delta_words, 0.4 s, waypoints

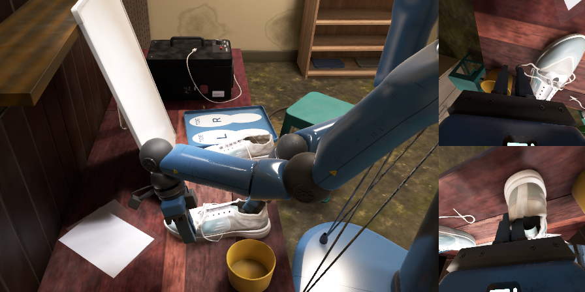R 89 768 758, -42 91 4, -13 -1 -99, 8. L -65 722 614, 28 95 -16, 1 16 99, 19. Base. Camera 825, 1 60 80, 100 -1 0

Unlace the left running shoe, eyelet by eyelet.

R down 3 away 1 tipaway 0 close 8 L right 6 up 12 near 1 tipleft 2 B500500500
